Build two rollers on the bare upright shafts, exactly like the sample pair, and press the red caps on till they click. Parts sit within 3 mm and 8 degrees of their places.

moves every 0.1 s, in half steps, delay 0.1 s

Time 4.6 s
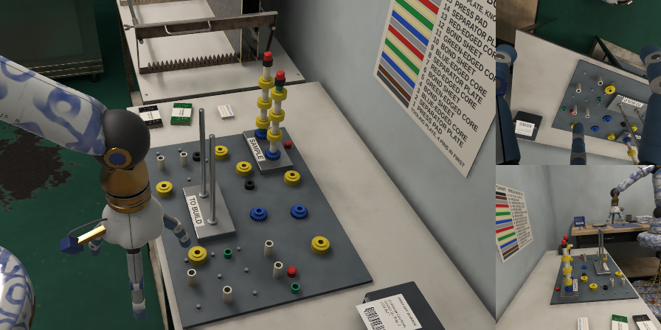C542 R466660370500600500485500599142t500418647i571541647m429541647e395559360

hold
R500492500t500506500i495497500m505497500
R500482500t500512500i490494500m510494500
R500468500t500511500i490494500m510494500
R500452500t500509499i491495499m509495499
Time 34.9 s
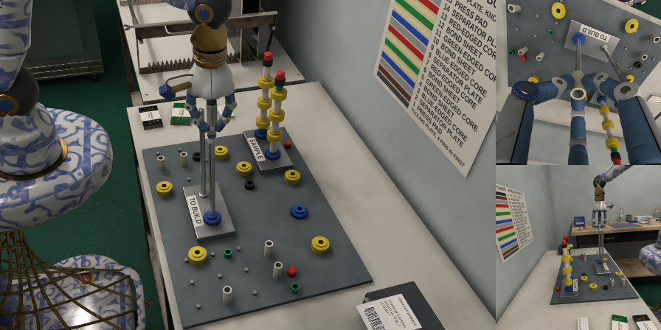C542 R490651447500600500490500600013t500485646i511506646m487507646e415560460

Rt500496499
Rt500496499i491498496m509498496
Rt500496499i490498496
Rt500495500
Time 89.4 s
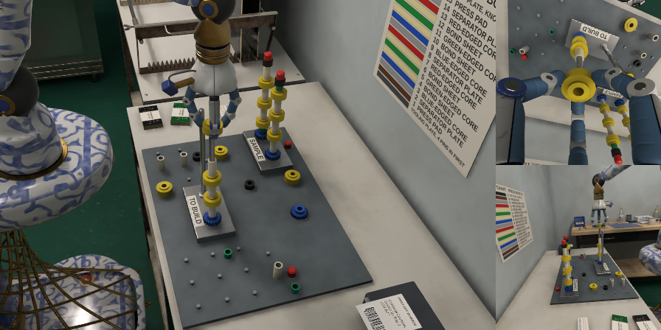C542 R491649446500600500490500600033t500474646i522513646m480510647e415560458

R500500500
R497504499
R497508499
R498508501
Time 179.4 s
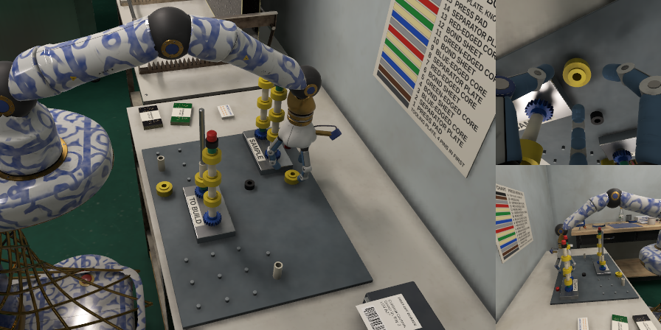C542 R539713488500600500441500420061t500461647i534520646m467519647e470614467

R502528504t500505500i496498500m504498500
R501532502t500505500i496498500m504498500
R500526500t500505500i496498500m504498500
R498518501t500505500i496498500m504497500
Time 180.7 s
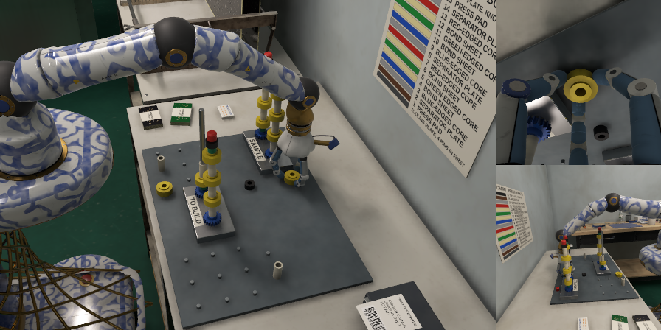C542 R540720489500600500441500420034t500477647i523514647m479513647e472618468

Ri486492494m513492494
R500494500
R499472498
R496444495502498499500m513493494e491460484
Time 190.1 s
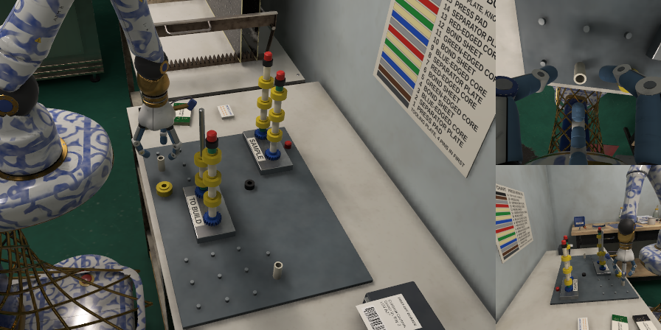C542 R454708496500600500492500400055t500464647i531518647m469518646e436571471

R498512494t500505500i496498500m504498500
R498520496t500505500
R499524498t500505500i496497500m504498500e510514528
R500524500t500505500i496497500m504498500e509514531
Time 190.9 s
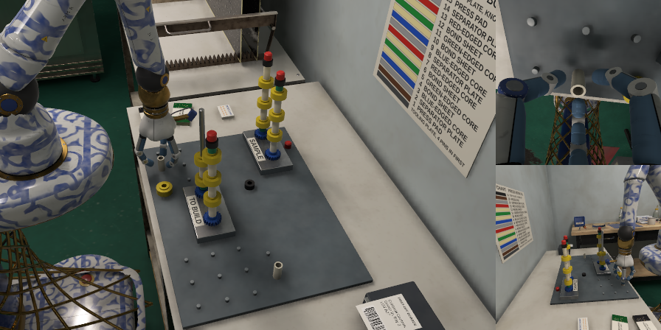C542 R454716495500600500492500400034t500476647i522513647m477513646e440575479

Rt500505500i496498500m504498500
Rt500505500i496497500m504497500
Rt500505500i496497500m504497500
Rt500505500i496497500m504497500
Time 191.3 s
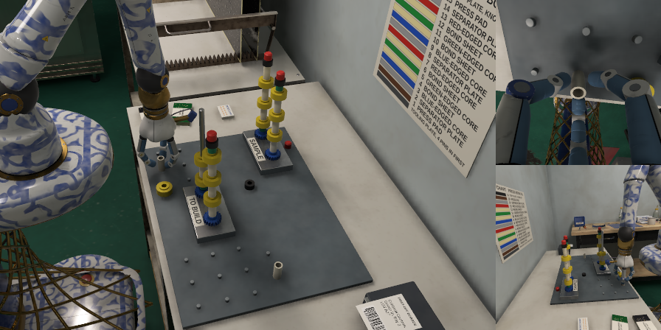C542 R454717495500600500492500400023t500483647i518510647m482510646e440576479

Rt500505500i495498500m504498500
Rt500505500i495498500m504498500
Rt500505500i495498500m504498500
Rt500502499i497498498m503498499
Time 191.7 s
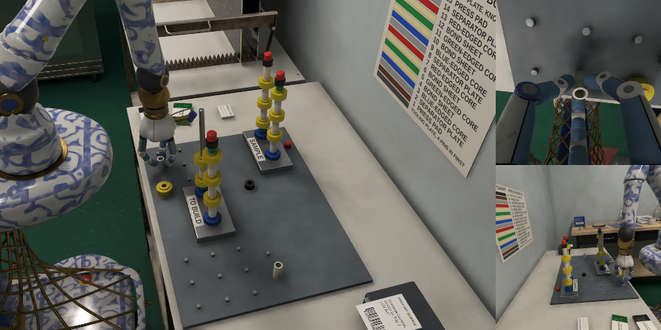C542 R454717495500600500492500400014t500487647i514508648m485509647e440576479

Rt500506496i492495494m508495495
Rt500509494i487492492m513492492
Rt500510494i487492492m513493492
hold
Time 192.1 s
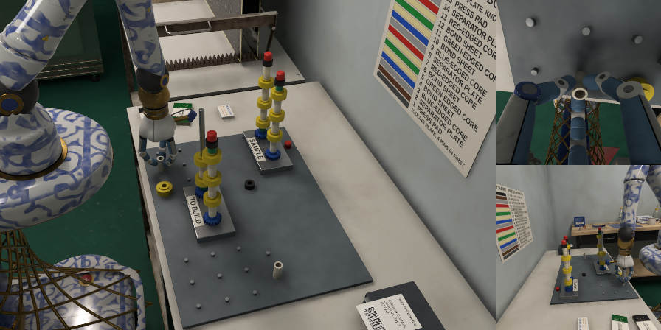C542 R454717495500600500492500400012t500488646i513507646m486507646e440576479

Ri487493493
R500494500
R502470499
R503444497e460462463
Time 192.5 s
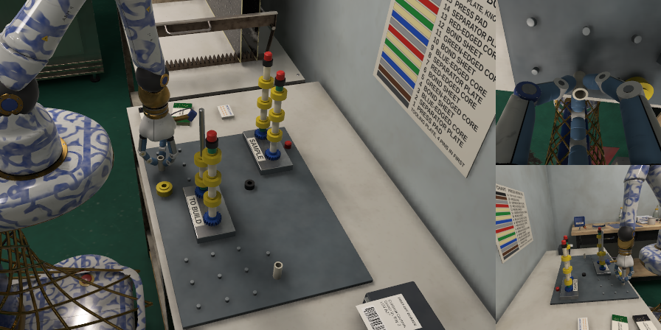C542 R454714495500600500492500400012t500488646i513507646m486508646e438574477

R508420492
R514404487
R521398482
R524398481
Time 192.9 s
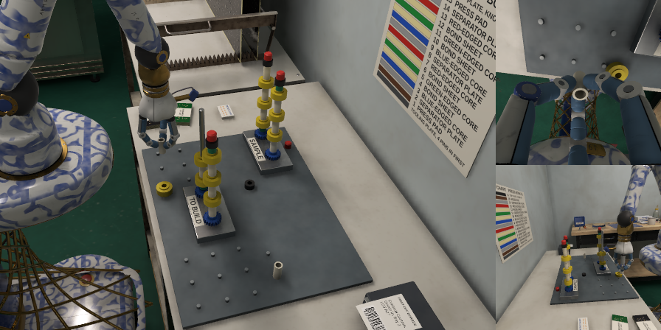C542 R457695492501600500492500400012t500488646i513507646m486508646e423563465

R526398478
R527398477
R529398477
R530400474500498500500
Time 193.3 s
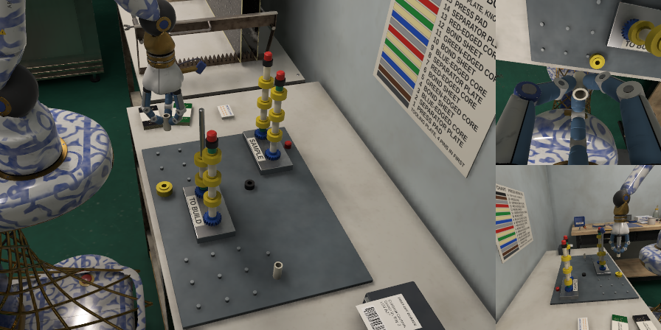C542 R463672488501600500492500400012t500488646i513507646m486508646e406558461

R533402471
R534404468
R541408463499500503500
R546414459
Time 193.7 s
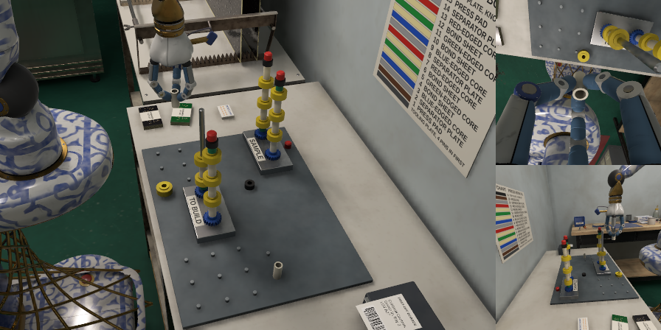C542 R470652481500600501493501400012t500488646i513507646m486508646e398557460

R552428454498500501500
R553448451
R548478454
R538506462
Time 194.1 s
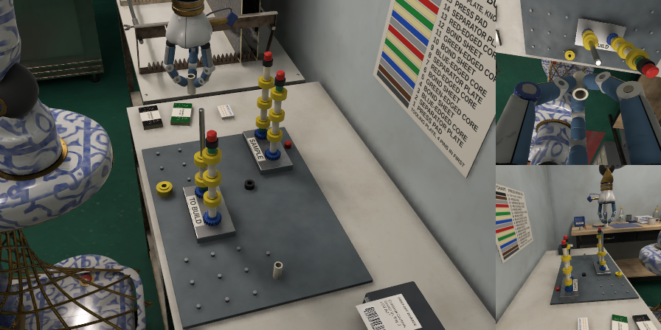C542 R480640471500600501493500400012t500488646i513507646m486508646e403557458

R523524477
R511530489
R503518497
hold
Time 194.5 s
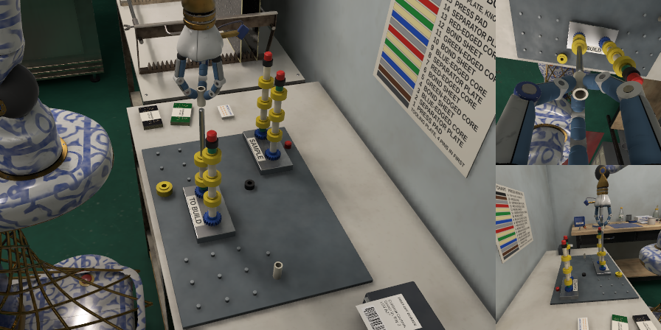C542 R484645468500600500493500400012t500488646i513507646m486508646e407558457

R500500500
hold
hold
R500504500
R500508500t500509496m513494493
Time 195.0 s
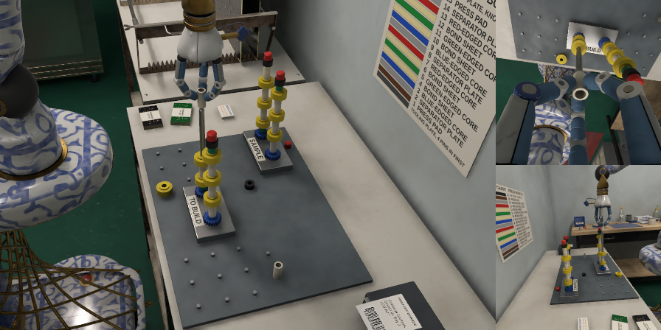C542 R484646468500600500493500400012t500488646i513507646m486508646e407558457

R500510500
R500510500
R500510500
R500510500
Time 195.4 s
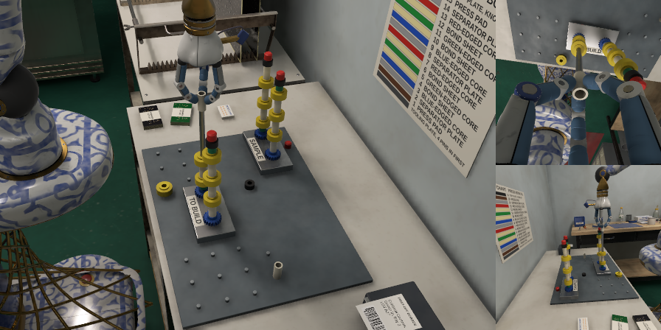C542 R484648468500600500493500400012t500488646i513507646m487508646e408558457

R500510500
R500510500
R500510500
R500510500
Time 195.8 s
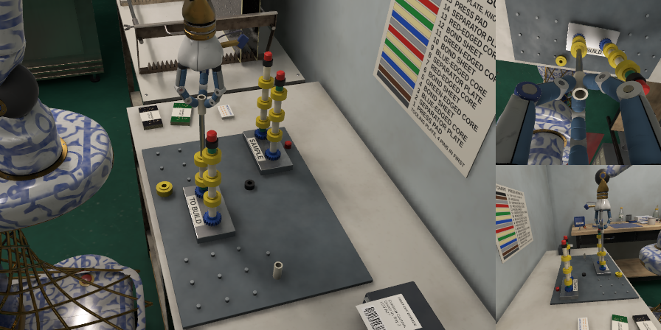C542 R484650468500600500493500400012t500488646i513507646m487508646e409558457

hold
R500502500
hold
hold
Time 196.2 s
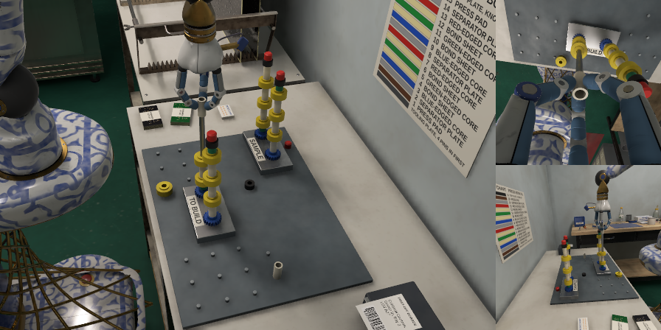C542 R484651468500600500493500400012t500488646i513507646m487508646e409558457

Rt500496499i492495496m508496496
hold
Rt500496499i492496496
Rt500496499
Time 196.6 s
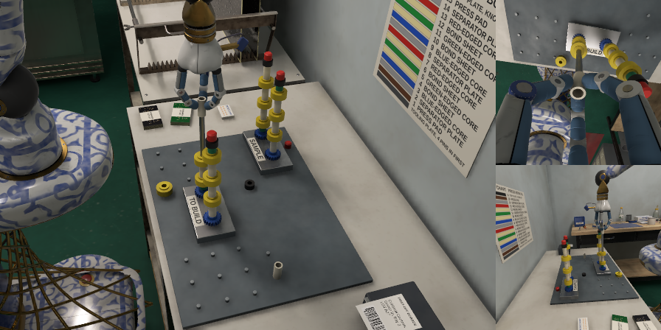C542 R484651468500600500493500400014t500484645i513505646m486507645e409558457

Rt500496499i492498496
Rt500494501
hold
hold
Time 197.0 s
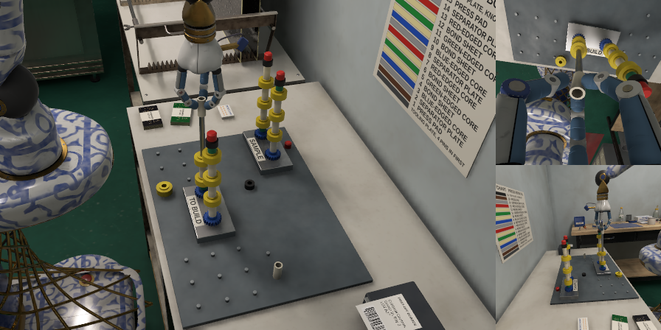C542 R484651468500600500493500400018t500477646i513505645m486507645e409558457

hold
R499512503483500501500
R501526506467500503500
R501542508462498503500
R501556508461498501500
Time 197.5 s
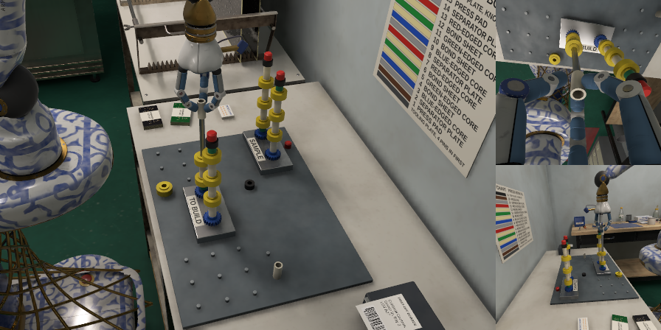C542 R484655468498599485493485401019t500477646i513506645m486507645e415560459

R499570509460500502500
R499578509460500502500e578534530
R501578508466500501500
R501574506472500501500
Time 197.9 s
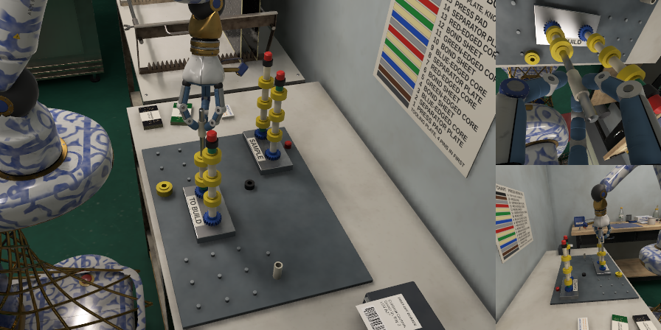C542 R484670468497590457494457410019t500477646i513506645m486507645e430566465

R500556504483498501500
R500534504
R499514503
hold
